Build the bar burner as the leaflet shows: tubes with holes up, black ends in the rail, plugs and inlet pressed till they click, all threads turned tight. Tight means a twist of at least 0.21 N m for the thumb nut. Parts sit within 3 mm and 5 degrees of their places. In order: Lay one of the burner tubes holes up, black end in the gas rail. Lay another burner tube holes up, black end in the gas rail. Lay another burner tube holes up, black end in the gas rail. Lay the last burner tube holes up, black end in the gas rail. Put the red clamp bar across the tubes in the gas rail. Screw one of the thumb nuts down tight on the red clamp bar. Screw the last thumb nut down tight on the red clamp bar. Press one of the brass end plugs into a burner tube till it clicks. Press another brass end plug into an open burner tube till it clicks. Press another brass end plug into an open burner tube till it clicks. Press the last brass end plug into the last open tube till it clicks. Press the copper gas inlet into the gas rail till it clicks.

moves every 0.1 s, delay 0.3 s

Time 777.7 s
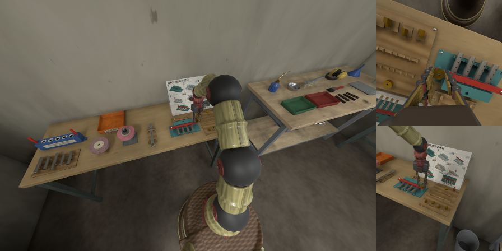C551 R518694421499600500416499446027e530562335

R500499499500487500500
R500499499500472500500
R500499499500459500500
R500499498500449500500
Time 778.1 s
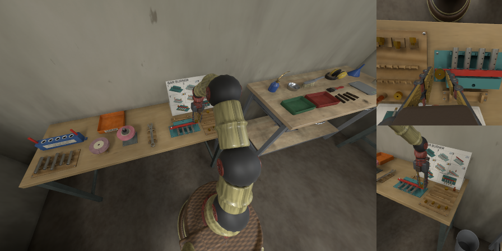C551 R518694421500600500408500461035e530562336

R500498498500444500500
R500498499500444500500
R500498499500444500500
R501499499500444500500
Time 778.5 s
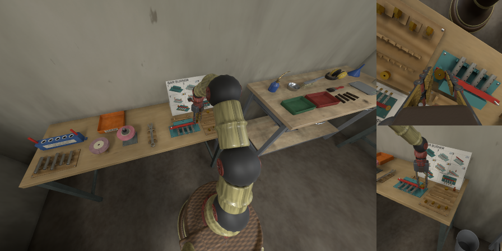C551 R518694421500600500451500413035e530562336

R501499499500444500500
R500498499500444500500
R500498499500443500500
R500498499500443500500
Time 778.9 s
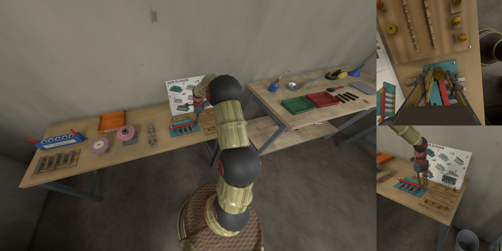C551 R518694421500600500532500405035e530562336

R500498499500444500500
R500498499500444500500
R501499499501444499500
R501499499501444499500
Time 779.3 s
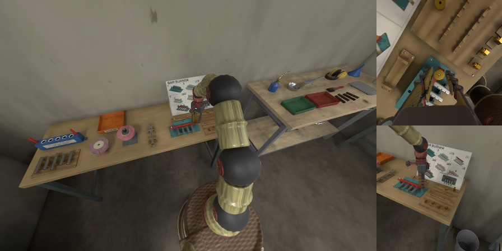C551 R518694421500600500593500462035e530562336

R500498498500444500500
R500498499500445500465
R500498499500453500500
R500498499500465500500
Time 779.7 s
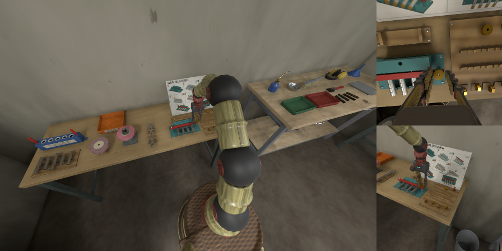C551 R518694421500600500590500544035e530562336

R500498499500481500500
R501499499500493499500
hold
hold
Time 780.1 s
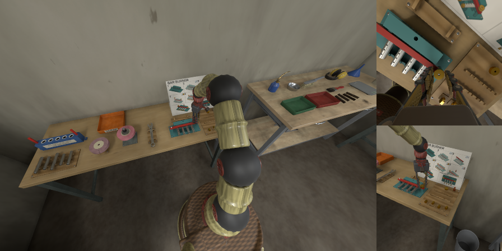C551 R518694421499600500548500588028e530562336

hold
hold
R501498499500512500500
R501498499500526500500
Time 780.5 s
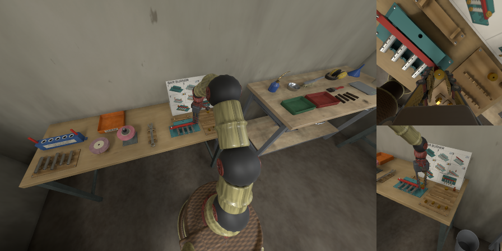C551 R518694421500600500545500589027e530562336

R501498499501540500500
R501498499501550500500
R501498499500555500500
R501498500500555500500
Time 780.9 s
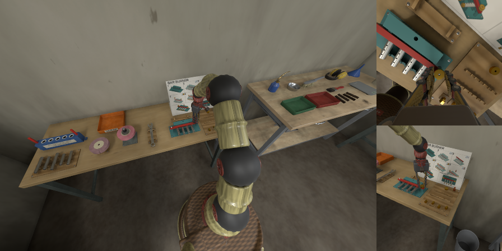C551 R518694421500600500566500575027e530562336

R501498500501551500500
R501498499501545500500
R501498499501537500500
R501498499500530500500
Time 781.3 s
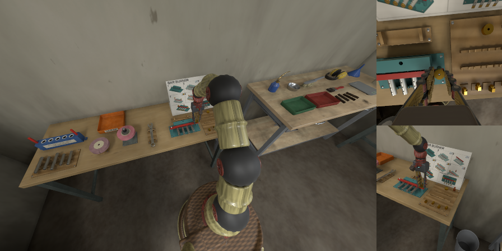C551 R518694421500600500600500505027e530562336

R501498499500524500500
R501498499501520500500
R501498499501519500500
R501498499500519500500
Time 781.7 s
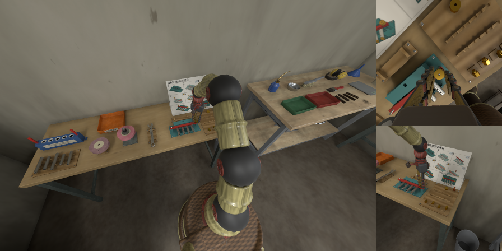C551 R518694421500600500589500454027e530562336

R501498499500518500500
R501498499500518500500
R501498499500519500500
R501498499501519500500
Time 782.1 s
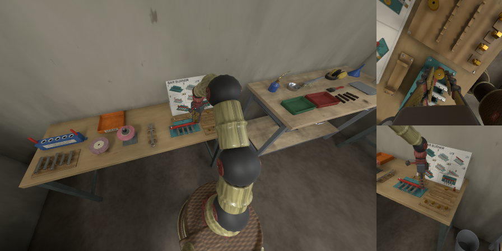C551 R518694421500600500572500431027e530562336

R501498499501518500500
R501498499500518500500
R501498499500519501500
R501498499500499500500
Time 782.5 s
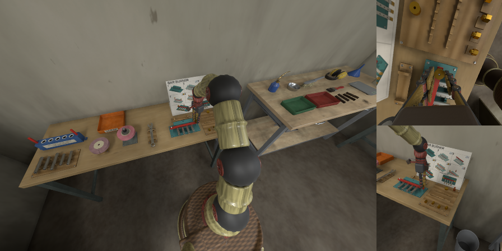C551 R518694420500600500551500414027e530562335

hold
hold
hold
hold
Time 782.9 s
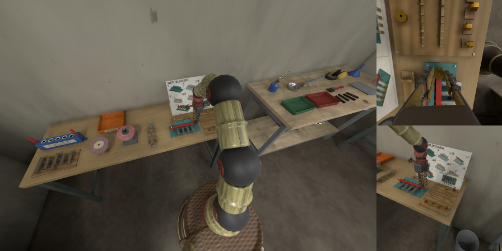C551 R518694421500600500541500409027e530562336

R500498499500504500500
R500498499500508500500
R500498499500511500500
R500498499500512500500
R500498499500511500500
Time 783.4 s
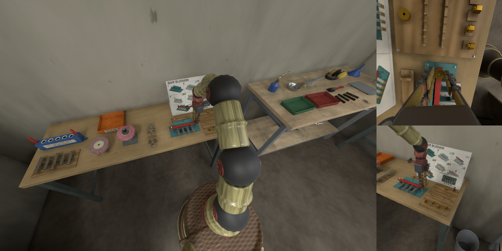C551 R518694421500600500538500407027e530562336

R500498499500510500500
R500498499500507500500
R500498499500504500500
hold
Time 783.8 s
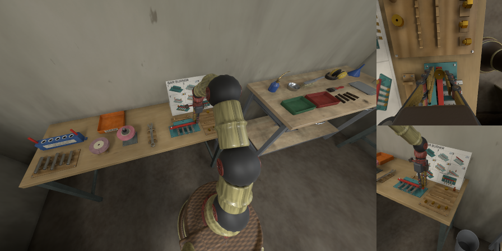C551 R518694421500600499524499403027e530562336

hold
R500498499500502500510
R500498499500502500509
hold
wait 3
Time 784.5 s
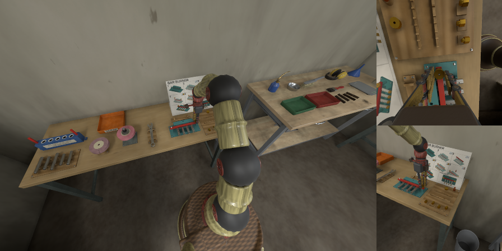C551 R518694421500600499522499402027e529562336

hold
hold
hold
hold
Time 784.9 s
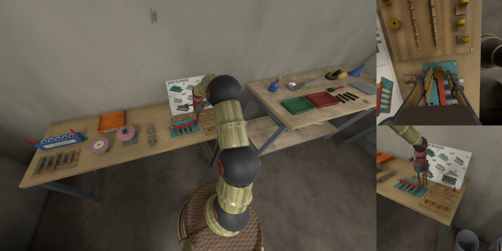C551 R518694421500600499521499402036e529562336

R501493499
R502487500500497500500
R505485504501490500500
R509488509501481500503
R514493518500468500500
R519499525500456499500
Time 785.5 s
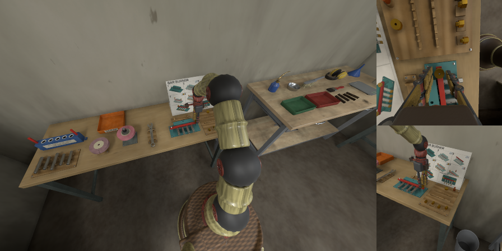C551 R518691421500600500524499403036e530561335

R522504528500450499500
R523505528500448500500
R523504528500447500500
R523505527501447499500
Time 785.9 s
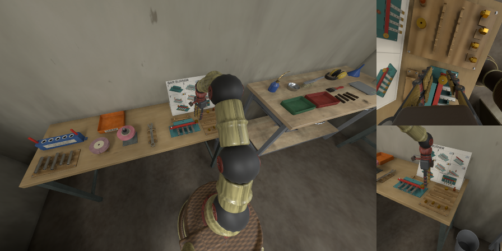C551 R525689430501600500570500429039e533566341

R523505528501447499500
R523505528501448500500
R521505527501450500500
R519505524501454499500
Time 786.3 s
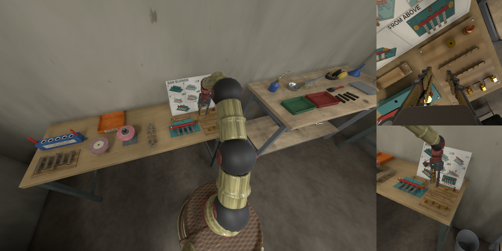C551 R535692442500600500600500500039e538575350

R515503519501462499500
R511503513501472499500
R507504508501483500500
R503505503500492500500
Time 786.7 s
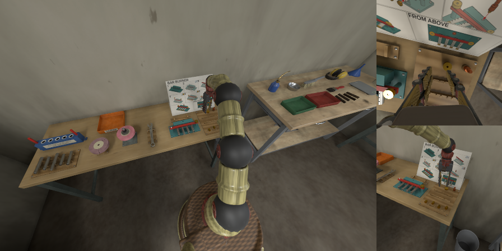C551 R544695454500600500575500566039e542585357

hold
hold
hold
hold
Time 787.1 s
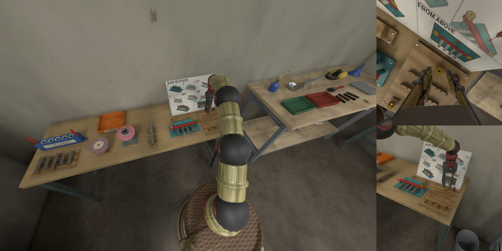C551 R546698458500600500559501581039e543589359

hold
hold
R499502498
R499506498
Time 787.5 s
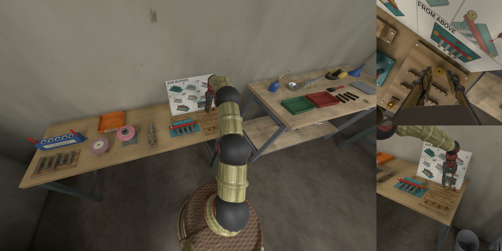C551 R546698458500600500559500581039e543588359

R499510498
R500511499
R500509498
R500506498
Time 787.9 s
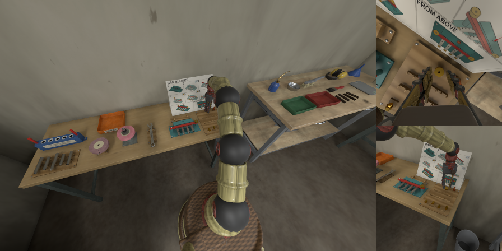C551 R546701458500600500559500581039e543590360

hold
hold
R499497499501500500481
hold
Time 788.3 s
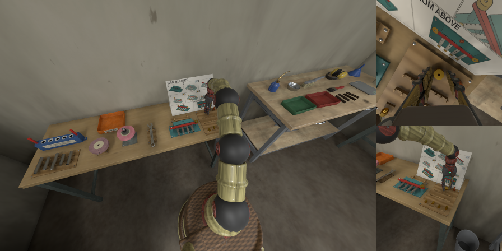C551 R546704457500600500559500581039e543591360

hold
hold
hold
hold
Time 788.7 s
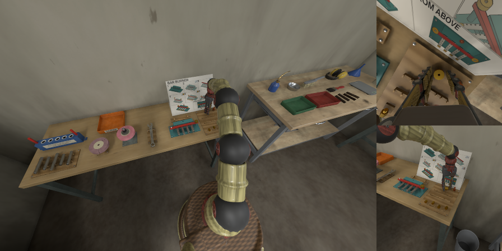C551 R546704458500600501559500581034e543591360

hold
hold
R500498498500500500490
hold
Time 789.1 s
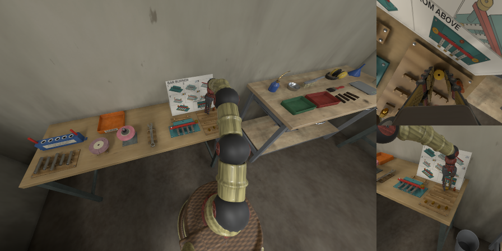C551 R546704457500600501559500581027e543591360

hold
hold
hold
hold
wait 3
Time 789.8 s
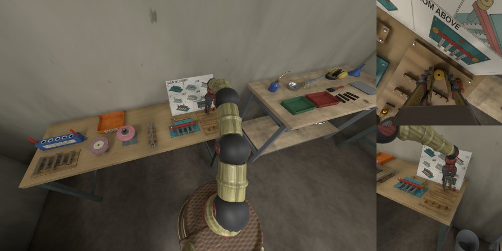C551 R546704457500600501559500581027e543591360

R499498498
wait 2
R499492498
R497485497500498500500
R488480491500490500500
R477480484500480500500
R463482475500468499500
R452484467500458499500
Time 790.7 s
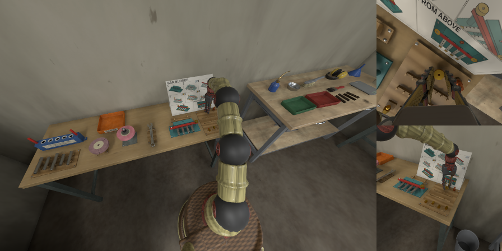C551 R544700456499600500554500584027e542587358

R447488463499453499500
R446489463499451500500
R446490463499451500500
R446490463499451500500
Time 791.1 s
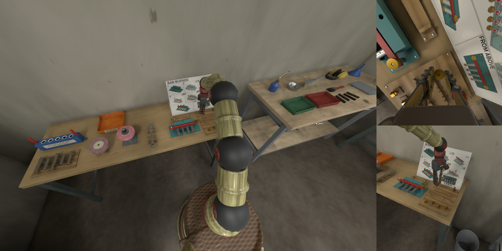C551 R525694444501600501498499600027e533575349

R445489463499451500500
R445490462499451500500
R446490463499451501500
R447490464499452501500
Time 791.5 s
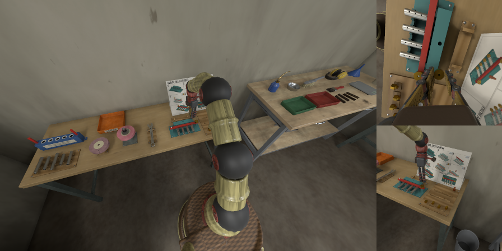C551 R502690428501600501431500573027e522566339

R451491466499455500500
R456493469499459500500
R466498476499468501500
R477502484499478501500
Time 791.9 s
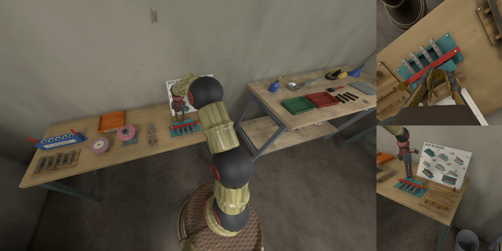C551 R479687413501600501400501509027e513560330

R489506492499488501500
R497508497
hold
R502499499501500500500
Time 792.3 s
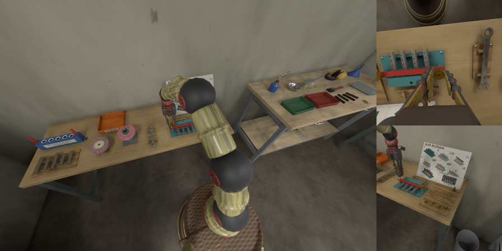C551 R468688405501600500404501473027e508560327

R501497499
R501498499500500500500
hold
R502499501
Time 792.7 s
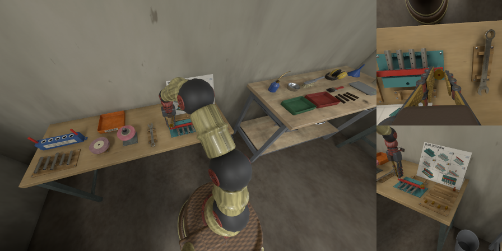C551 R468689405500600500404500473027e507560327

R502499501
R502499500
R502499499
R502500499
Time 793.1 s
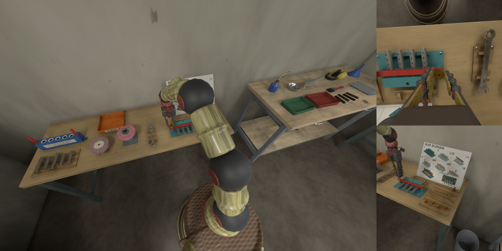C551 R468690406500600500404500473027e507561327

R501501500
R501503500
R501503499
R501503499
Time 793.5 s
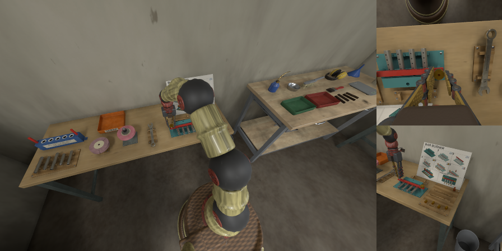C551 R468690406500600500404500473027e507561328

R501502499
R501502499
R501502499
R501501499
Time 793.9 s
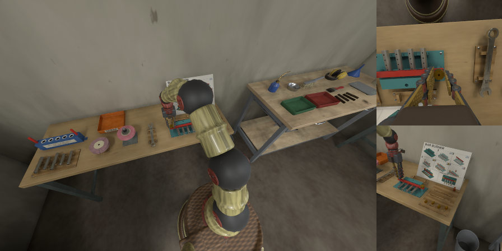C551 R468692406500600500404500473027e507562328

R501498499
hold
hold
hold
hold
